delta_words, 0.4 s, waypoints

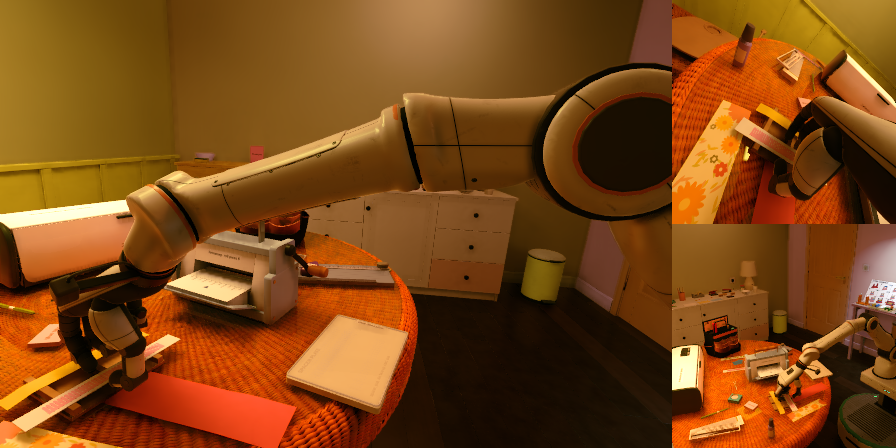R -314 348 420, -1 100 0, -91 -1 42, 25, tips 24 34 154, 23 100 158, 9 62 106, -14 57 94, -30 56 85. Base. Camera 363, 1 24 97, 100 -5 0

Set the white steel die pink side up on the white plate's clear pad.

R up 4 ccw 1 close 9t501506500i501494498m500500500r500500500l501500500 B500500500
